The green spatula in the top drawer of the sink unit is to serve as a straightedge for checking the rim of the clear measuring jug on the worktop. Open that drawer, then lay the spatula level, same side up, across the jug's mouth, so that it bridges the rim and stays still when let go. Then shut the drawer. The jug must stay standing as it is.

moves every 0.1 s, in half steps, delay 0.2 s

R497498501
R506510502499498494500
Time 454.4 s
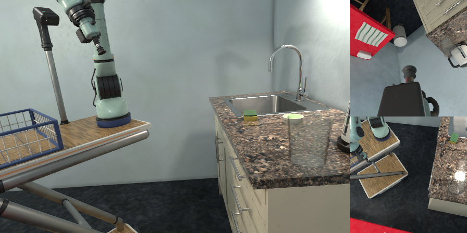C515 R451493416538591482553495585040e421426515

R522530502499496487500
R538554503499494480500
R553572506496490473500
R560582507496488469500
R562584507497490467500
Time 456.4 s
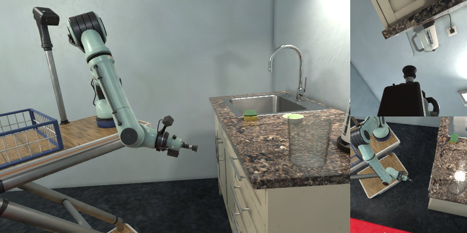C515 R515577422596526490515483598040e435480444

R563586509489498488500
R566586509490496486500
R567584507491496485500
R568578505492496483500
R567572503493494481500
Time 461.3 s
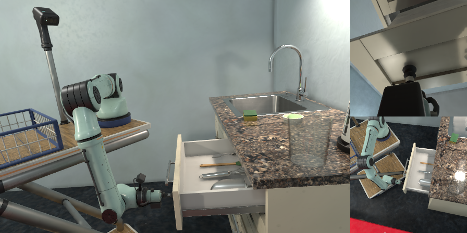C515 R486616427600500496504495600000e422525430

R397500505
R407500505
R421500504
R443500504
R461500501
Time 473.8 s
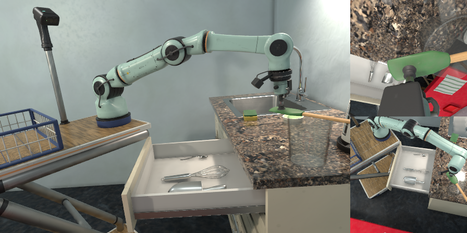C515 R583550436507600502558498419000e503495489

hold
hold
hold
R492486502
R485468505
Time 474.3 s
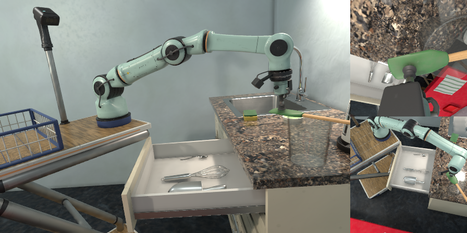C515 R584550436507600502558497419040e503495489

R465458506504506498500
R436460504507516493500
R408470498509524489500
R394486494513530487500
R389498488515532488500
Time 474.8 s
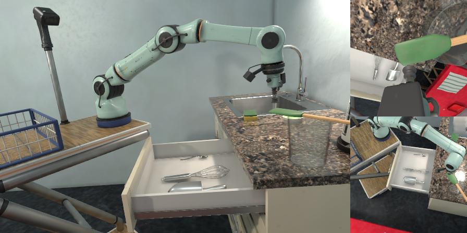C515 R574542437511599505551498414040e491473490

R389502488516530489500
R389504488515530491500
R390508487514530493500
R390512487514528493500
R391516485514526493500
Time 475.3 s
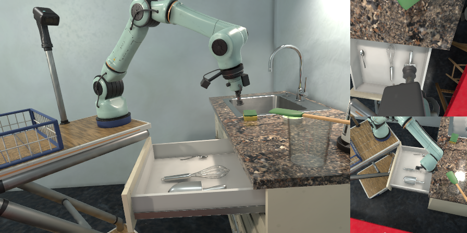C515 R544543434525596513524507403040e471453488

R391520485513524494500
R392524488512522493500
R393528489510522495500
R395532490510520495500
R396534493509520494500
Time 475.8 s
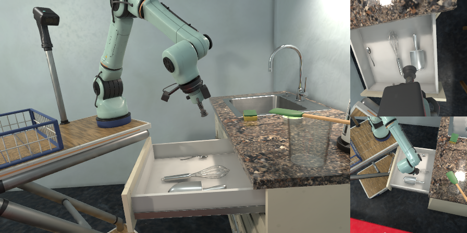C515 R517548430535592517503517401040e458447485

R394534494506520494500
R396536495504520493500
R395538497505520492500
R396538500504518490500
R397538501502518489500
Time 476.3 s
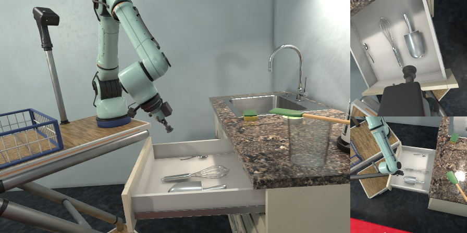C515 R485560428544588515482525405040e441445477

R400542505502518489500
R402550504502520489500
R411564505502520489500
R423576505503520488500
R438586503505520489500
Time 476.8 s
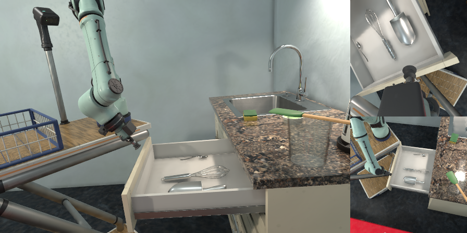C515 R458573429555583507468529410040e423451465

R451594502506520490500
R461600501505520492500
R468602501505518492500
R477602499505518492500
R486598500507516493500
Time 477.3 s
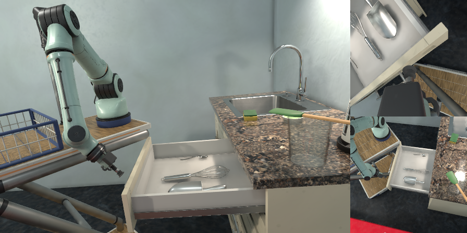C515 R444599429564577500455537419040e404474446

R500580500505512496500e458586469
R513552499501506498500e477558480
R514528500e495532490
Re500512496
hold
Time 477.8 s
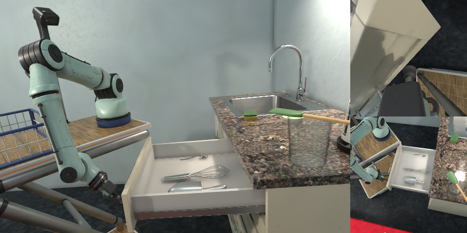C515 R444620429567574496449543426040e396494438

R499498502
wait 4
R499500502
hold
hold
hold
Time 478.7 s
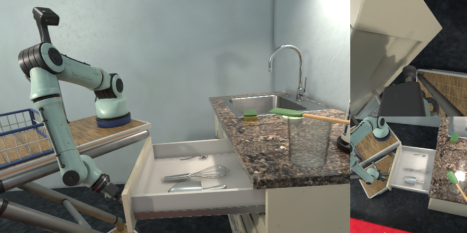C515 R444621429567574496449543426040e396494438

R513498501
R529498499
R539498499
R546498499
R568498498
R585498497
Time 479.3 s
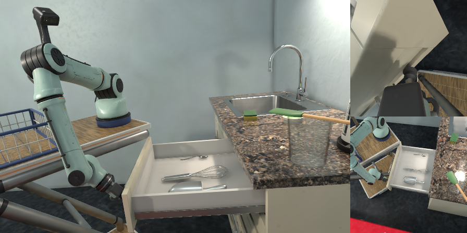C515 R449621429567574496448543426040e398495437

R595498497
R599500497
R602498496
R604498497
R602498496
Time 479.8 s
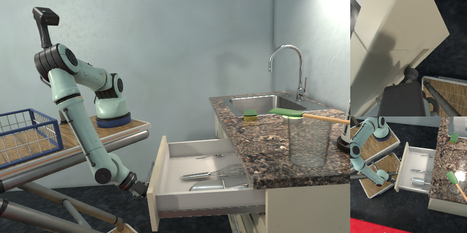C515 R471621428567574496448543426040e410497435

R602498496
R602498496
R604498497
R604498497
R602498496
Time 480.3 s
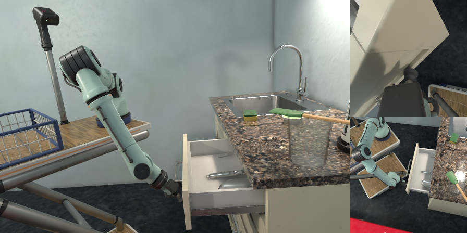C515 R501621426567574496448543426040e433501435

R602496496
R602496496
R601498498
R596498498
R588496499
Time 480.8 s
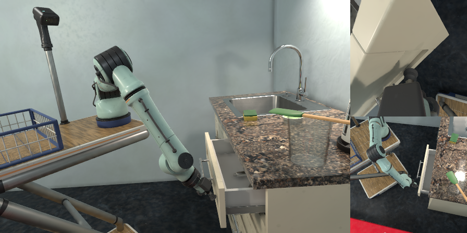C515 R529621425567574496449543426040e458503443

R574496500
R555498500
R540496497
R530496498
R526496500
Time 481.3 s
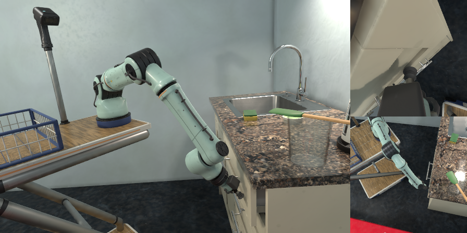C515 R548622425567574496449543426040e475506452

R523498501
R522498500
hold
hold
hold
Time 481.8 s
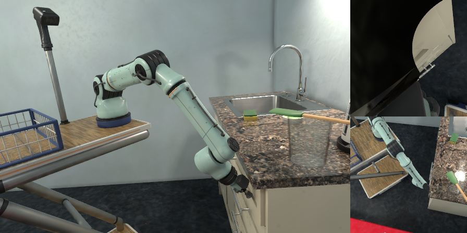C515 R555621424567574496449543426040e480508456

hold
hold
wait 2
R497496498
hold
hold
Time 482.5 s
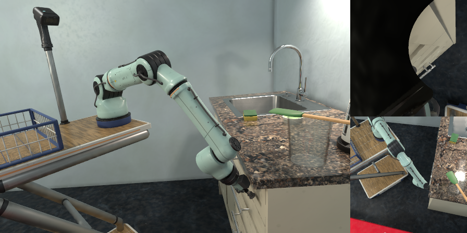C515 R555621424567574496449543426040e480507456

hold
R477490502
R453482503
R432466502
R423450505
R424440504
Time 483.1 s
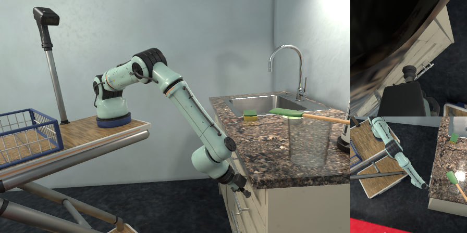C515 R550620424567574496448543426040e476504453

R432440502
R448452503
R466468502
R483484501
hold
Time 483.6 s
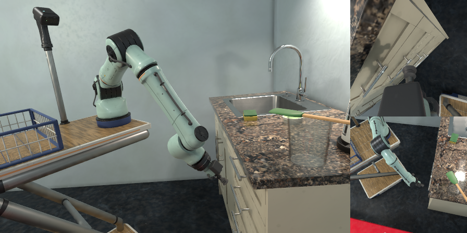C515 R531605425567574496448543426040e458487449

R499496502
hold
hold
R497498501
hold
